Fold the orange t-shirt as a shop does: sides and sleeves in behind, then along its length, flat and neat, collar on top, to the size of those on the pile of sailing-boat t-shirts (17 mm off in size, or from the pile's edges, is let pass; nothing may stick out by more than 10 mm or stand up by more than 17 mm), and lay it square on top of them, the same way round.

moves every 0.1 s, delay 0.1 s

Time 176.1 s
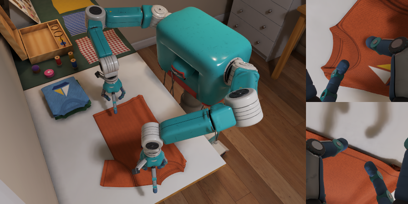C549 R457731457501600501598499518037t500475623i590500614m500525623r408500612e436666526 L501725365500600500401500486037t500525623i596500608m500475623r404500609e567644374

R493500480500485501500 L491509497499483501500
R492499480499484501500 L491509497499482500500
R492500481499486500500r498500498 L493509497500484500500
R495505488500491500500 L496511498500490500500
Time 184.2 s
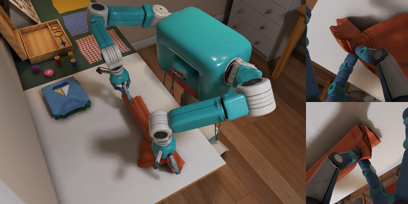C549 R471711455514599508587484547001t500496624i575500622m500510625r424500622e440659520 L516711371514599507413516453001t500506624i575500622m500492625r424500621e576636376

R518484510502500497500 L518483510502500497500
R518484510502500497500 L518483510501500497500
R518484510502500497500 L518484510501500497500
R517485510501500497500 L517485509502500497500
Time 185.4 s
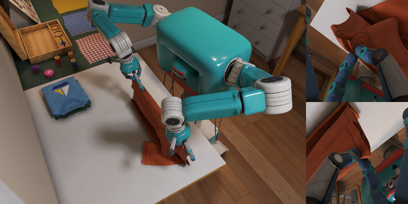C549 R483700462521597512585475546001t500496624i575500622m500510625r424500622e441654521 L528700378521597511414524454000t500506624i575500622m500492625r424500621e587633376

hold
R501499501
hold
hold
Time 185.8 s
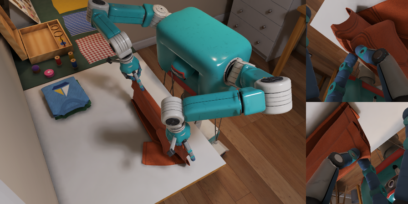C549 R483700462521597512585475546001t500496624i575500622m500510625r424500622e441654521 L528700378521597511414524454000t500506624i575500622m500492625r424500621e587633376

hold
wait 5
R509500505500500499500 L509500505500500499500
R517501510500500498500e500498502 L518501510501500498500
R521502512501500498500e501496501 L522502511501500498500
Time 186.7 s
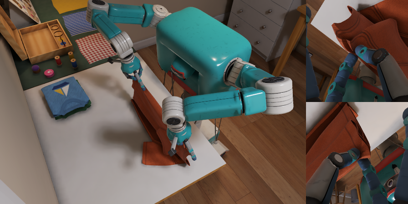C549 R485701463523597512585474546001t500496624i575500622m500510625r424500622e441654521 L530701379522597512415525454000t500506624i575500622m500492625r424500621e588633376

R520503511e500499500 L521503510501500498500
R516507509501500498500e499504499 L516506508
R512510507 L511509506501500499500
R510511505501500499500 L509511506
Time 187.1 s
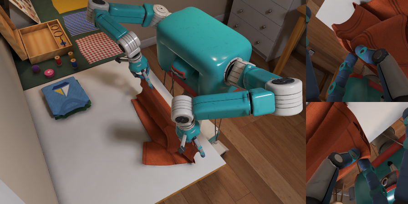C549 R493704467525596513585472545001t500496624i575500622m500510625r424500622e441654521 L538703383524596513415528455000t500506624i575500622m500492625r424500621e594634376

R508511504501500499500 L508511504501500499500
R499509500 L500509499e495508495
R488506495500500499500 L489507495500500499500
R483505492 L483506492500500498500
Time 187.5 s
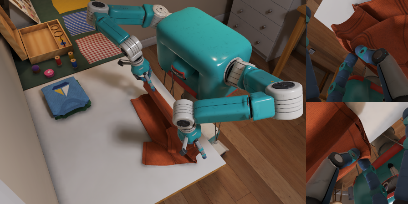C549 R494708467526595514584470545001t500496624i575500622m500510625r424500622e440657521 L539708384526596514416529455000t500506624i575500622m500492625r424500621e595637374

R484505492501500499500 L484504492
R491502495 L491502495
hold
hold
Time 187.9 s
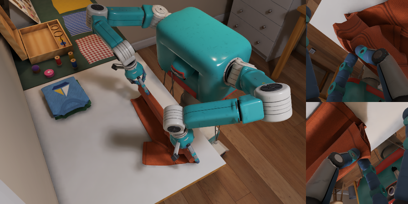C549 R489710465528595515584468545001t500496624i575500622m500510625r424500622e439660521 L533710381528595514416531455000t500506624i575500622m500492625r424500621e588638373

R501499501
hold
hold
hold
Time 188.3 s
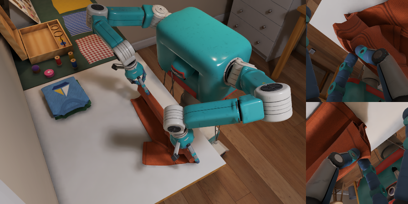C549 R489710464527595515584469545001t500496624i575500622m500510625r424500622e439660521 L533710381527595514416531455000t500506624i575500622m500492625r424500621e588638373

hold
hold
hold
hold
R501492501 L501491501501500500500
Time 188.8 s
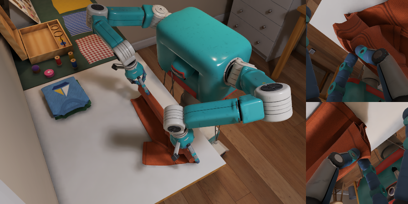C549 R489710465527595515584469545001t500496624i575500622m500510625r424500622e439660521 L534710381527595514416531455000t500506624i575500622m500492625r424500621e588638373

R502486501500500499500 L502484501501500499500
R502484501 L503481501
R502485502501500499500 L503481502500500499500
R502485501501500499500 L502482502500500499500
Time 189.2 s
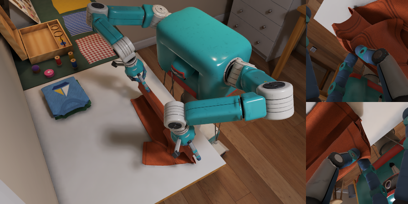C549 R489705465528595515583468545001t500496624i575500622m500510625r424500622e439658521 L534704381528595515416532455000t500506624i575500622m500492625r424500621e589637374

R502485501e502491502 L502482501501500499500
R502484501500500499500 L503482501501500499500
R502485501501500499500 L503483501500500499500
R501491501 L502488501500500499500
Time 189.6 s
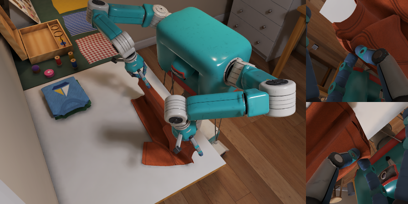C549 R490699465530594516583466544001t500496624i575500622m500510625r424500622e440655521 L535697382530594516417534456000t500506624i575500622m500492625r424500621e590635375

R501496501
hold
hold
hold
hold
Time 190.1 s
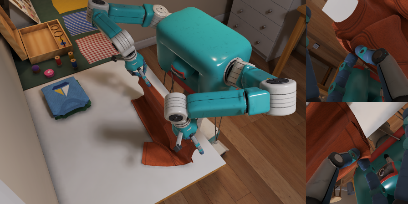C549 R490698465530594517583466544001t500496624i575500622m500510625r424500622e441654521 L535695382530594516417534456000t500506624i575500622m500492625r424500621e590634376

hold
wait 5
R501505501 L501506501
R501511501 L500512500
R496509498 L495510497
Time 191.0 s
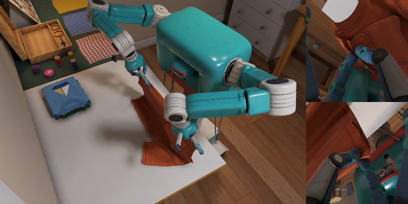C549 R490699465530594517583466544001t500496624i575500622m500510625r424500622e441655521 L535697382530594516417534456000t500506624i575500622m500492625r424500621e590635375

R490503495 L489504495
R487501494 L487501494
R488501494 L487500493e486499502
R488500493 L487500493e485499502
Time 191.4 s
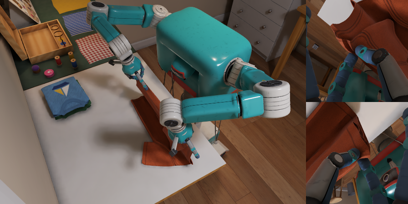C549 R487702464530594517583466544001t500496624i575500622m500510625r424500622e440657521 L532700380530594516417534456000t500506624i575500622m500492625r424500621e586636375

R487500493 L487501494e486501501
R487504494 L488505494e486504500
R487507494 L487508493e485505500
R486508493 L487510493
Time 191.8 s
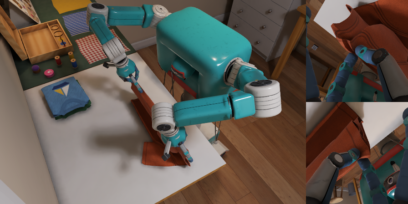C549 R481703460530594517583466544001t500496624i575500622m500510625r424500622e440659520 L525701377530594516417534456000t500506624i575500622m500492625r424500621e579636375

R487509493 L488511494
R490512495e499506499 L490514495
R493515497e499507498 L492517496
R494516497e499508498 L493519496
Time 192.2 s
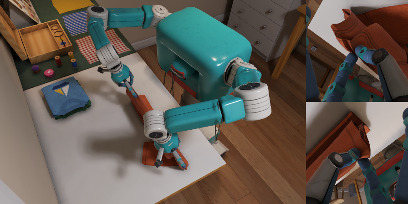C549 R475708457530594517583466544001t500496624i575500622m500510625r424500622e439662519 L520707374530594516417534456000t500506624i575500622m500492625r424500621e573639375

R494515497 L494518496
R496509498 L497511498
hold
hold
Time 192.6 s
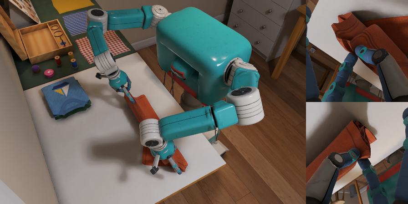C549 R472715456530594517583465544001t500496624i575500622m500510625r424500622e439665518 L517715372531594516417534456000t500506624i575500622m500492625r424500621e569643374

hold
hold
hold
hold
R499506500 L499506500
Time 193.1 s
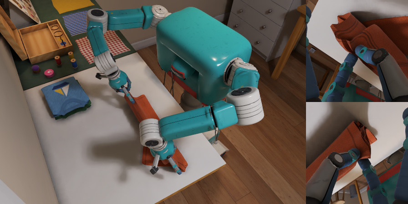C549 R472715456530594516583466544001t500496624i575500622m500510625r424500622e439665518 L517714372530594516417534455000t500506624i575500622m500492625r424500621e569643374

R498515499 L498515499
R497519499 L497519499501500500500
R497518499 L497518499
R497514498 L497514498
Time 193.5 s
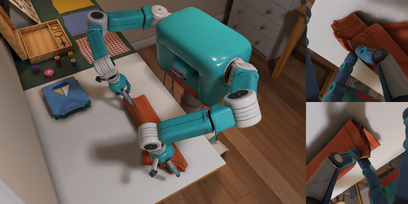C549 R471720455530594517583466544001t500496624i575500622m500510625r424500622e439668518 L516720372530594516417534456000t500506624i575500622m500492625r424500621e567646374

R495510497 L495510497
R490507495 L490507495
R486505493 L486505493
R484504492e503500494 L484504492
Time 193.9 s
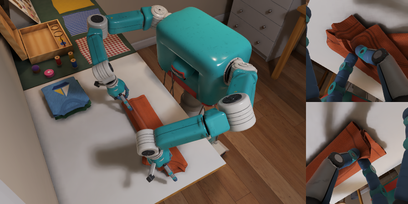C549 R468726454530594516583466544001t500496624i575500622m500510625r424500622e439672517 L513726370530594516417534456000t500506624i575500622m500492625r424500621e563650373

R484504492 L484504492
R485506492 L485507492
R485510493 L485510493
R485511492 L485511493
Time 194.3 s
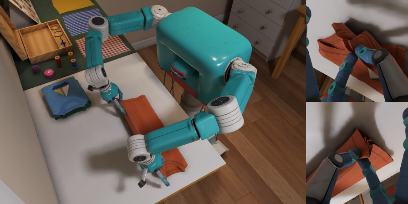C549 R461728450530594516583466544001t500496624i575500622m500510625r424500622e440673514 L506728366530594516417534456000t500506624i575500622m500492625r424500621e556654375

R486510493 L486511493
R488508493 L487509493499500501500
R488507494499500501500 L489507494
R489506494 L489505494499500501500
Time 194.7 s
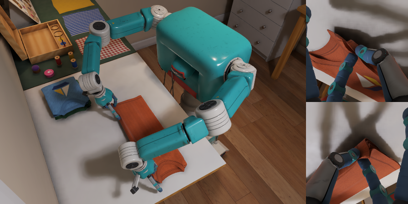C549 R456733447530594516583466544001t500496624i575500622m500510625r424500622e442676511 L500733363530594516417534456000t500506624i575500622m500492625r424500621e549661377

R490505495 L490504495
R494502497500500501500 L494502497500500501500
hold
hold
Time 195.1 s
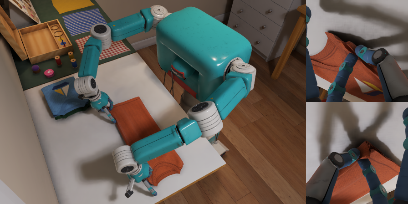C549 R451736444529594516583467544001t500496624i575500622m500510625r424500622e443678508 L495736361529594515417533456000t500506624i575500622m500492625r424500621e544666379

hold
hold
R499499500499500501500t500511494m500483491 L499499499499500501500t500490494
R498499499499500502500t500502497i505500497m500491494r495500498 L498499499499500502500t500497496i506500498m500507494r495500498
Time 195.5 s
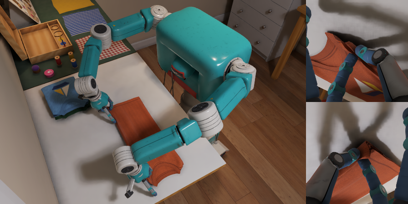C549 R451736444529594516583467544001t500496624i575500622m500510625r424500622e443678508 L495736361529595515417533455000t500506624i575500622m500492625r424500621e544666379

R497499499499500502500t500487499i512500494m500507497r488500494 L498499499499500502500t500512499i513500493m500491498r489500494
R498499499499500502500t500479499i515500491m500517498r482500488 L498499499499500502500t500521499i516500491m500480499r483500489
R497499499499500502500t500476499i514500491m500521500 L497499499499500502500t500522500i513500491m500477500
R498499499499500502500t500484500m500515501r491500493 L497499499499500502500t500514500i510500492m500483501r490500493
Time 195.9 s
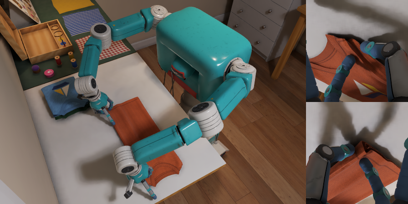C549 R449736444526595514584470545014t500486623i586500617m500514622r413500616e443678508 L494736360526595514416530455015t500515623i586500617m500487622r415500617e545666379

R498499499499500502500t500493500 L497499499499500502500t500505500i505500496m500492500
R497498498498500503500i503500497 L497498499498500503500i506500495r497500497
R496495498497500504500i503500497r497500497 L496495498497500504500r498500498
R495492498497500505500i503500497r498500498 L495492497497500505500i503500498
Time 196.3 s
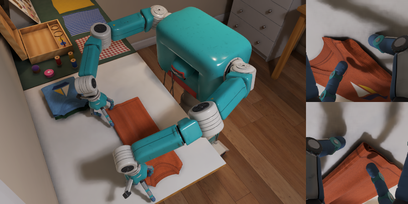C549 R448737443523597512585474545044t500471623i593500612m500528623r406500610e443677509 L492736359523597512415526454044t500529623i594500611m500471623r406500610e545665379

R494490497497500506500i504500496 L494490497497500506500
R495489497497500506500r497500497 L495489498497500506500
R499482499497500506500e499484503 L499482499497500506500
R502475501497500506500 L502475501497500506500
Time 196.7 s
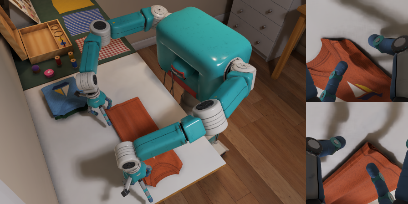C549 R445733441514599508587484546045t500471623i592500612m500529623r406500610e442674510 L490732358514599507413516453044t500529623i596500609m500471623r404500608e547662378

R504471502497500505500r498500498 L504471502497500506500e515476498
R504471503497500505500 L504471503497500505500e515477500
R506471504498500504500 L507471503498500504500e516479499
R509470505498500503500 L510470505498500503500
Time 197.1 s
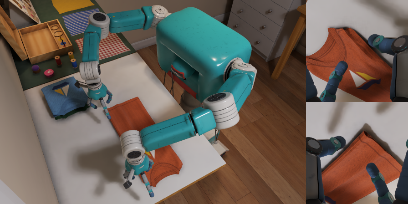C549 R446722442507600504588492547045t500471623i592500612m500529623r406500611e442666513 L490722358507600503412508453044t500529623i596500608m500471623r404500608e554652377

R511470506498500503500r498500498 L511469506498500503500
R511470507 L511469506499500502500
R511470506499500502500 L511470506499500502500
R511472505499500503500r498500498e503483506 L510472505499500503500
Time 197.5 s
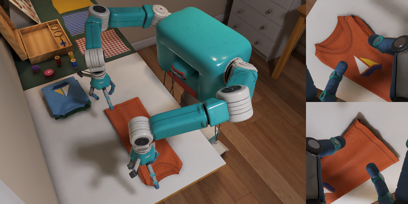C549 R450708444503600501588497547045t500471623i592500612m500529623r407500611e442659516 L495708360502600501412502453044t500529623i596500608m500471623r404500608e562643377

R507482504e503487503 L507482504
R503493502 L503493502
Rr498500498
R500499500
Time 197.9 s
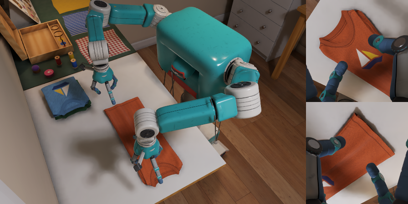C549 R452703445500600501588500547045t500471623i592500612m500529623r408500612e443654517 L497702361500600500412500453044t500529623i596500608m500471623r404500608e567639377

Rr498500498
R501492501r498500498e496511498 L501492501e502502496
R501484500e495516496 L501484501499500500500e504501492
R501478500r497500497e497512494 L501477500e504499491
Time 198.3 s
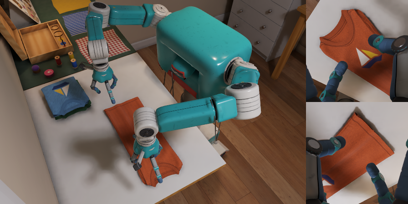C549 R452700445500600500588499547045t500471623i592500612m500529623r410500614e442655517 L497700362500600500412500453044t500529623i596500608m500471623r404500608e567640376

R502474501e500505494 L501474501e502497492
R501476501500500501500e502501494 L501476500e501497493
R500481500e503499495 L501481500e500497494
R500489500e502504495 L501489500e500504494
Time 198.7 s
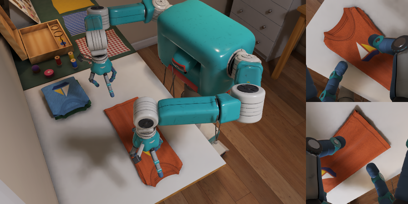C549 R452690445500600500588500547045t500471623i592500612m500529623r410500614e442658514 L497690362500600499412500453044t500529623i596500608m500471623r404500608e568638373

Re502509496 Le499507496
L500499500501500500500
L500498501
hold
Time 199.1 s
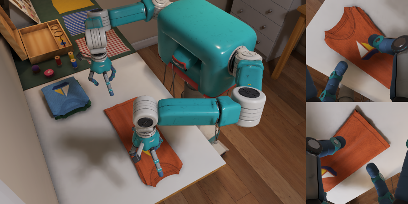C549 R452689445500600501588500547045t500471623i592500612m500529623r410500614e443660513 L497689361500600500412500453044t500529623i596500608m500471623r404500608e568640371

hold
B500500501
B500500506
B500500513
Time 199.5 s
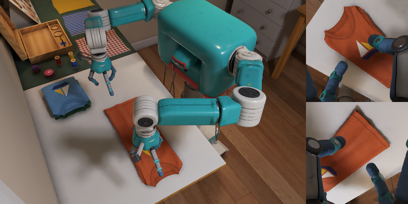C549 R452689445500600500588500547045t500471623i592500612m500529623r410500614e443660513 L497689362500600500412500453044t500529623i596500608m500471623r404500608e568640371

B499500522
R502498500 L502498500 B499501529
L502498500 B499502535
R501499499 B499503540
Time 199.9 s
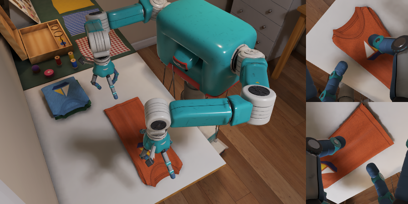C549 R456689440500600500586500552045t500471623i592500612m500529623r410500614e442660507 L505689359500600500415500448044t500529623i596500608m500471623r404500608e576640373

L501499500 B499505547
B499506553
B498508557
R500499500 B498511561
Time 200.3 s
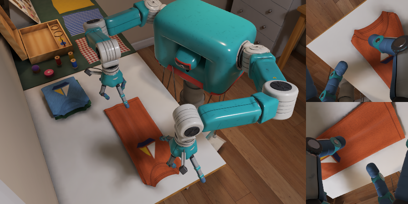C549 R465689427500600500578500563045t500471623i592500612m500529623r410500614e442660491 L525689354500600500423500437044t500529623i596500608m500471623r404500608e593640377

R500499500500499499500 B499513568
R501499499 L502499500 B500515573
R501499499500500500500 B500517577
B501520579
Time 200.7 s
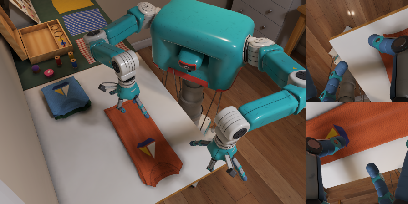C549 R483689410501600500561499579045t500471623i592500612m500529623r410500614e446660471 L558689352500600500439500421044t500529623i596500608m500471623r404500608e616640388

B502523579
L501499499 B502526576
B501529571
B500532574
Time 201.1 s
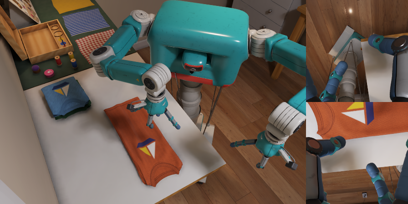C549 R505689395500600500542500591045t500471623i592500612m500529623r410500614e456660443 L591689356500600500458500409044t500529623i596500608m500471623r404500608e642640407

B500535577
B500538578
B500541572
B500545560
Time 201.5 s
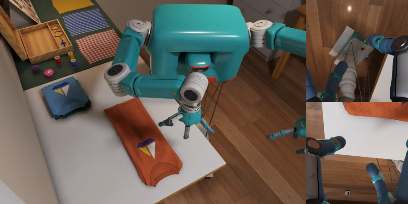C549 R537689384500600500513500599045t500471623i592500612m500529623r410500614e473660419 L631689371500600500487500401044t500529623i596500608m500471623r404500608e662640431

B500548555
B500551550
L501499499 B499554547
B498557541
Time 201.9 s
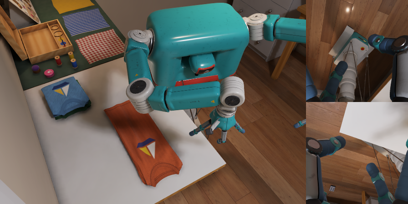C549 R562689380500600500491500600045t500471623i592500612m500529623r410500614e494660400 L657689389500600500509500400044t500529623i596500608m500471623r404500608e674640456

B498559535
L499499500 B497562532
B497564526
B497566524
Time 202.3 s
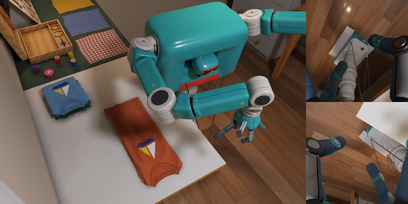C549 R580689381500600500475500597045t500471623i592500612m500529623r410500614e511660389 L672689404500600500524500403044t500529623i596500608m500471623r404500608e679640475

B497568517
B497570507
B496571502
B495572502
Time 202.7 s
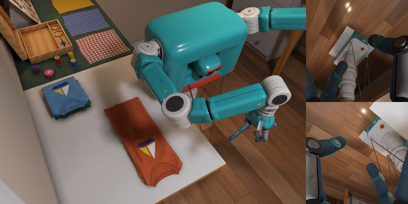C549 R590689382500600501467499594045t500471623i592500612m500529623r410500614e522660383 L680689413500600500533500405044t500529623i596500608m500471623r404500608e681640485

B494571511
B489569526
B478569524
B464568523
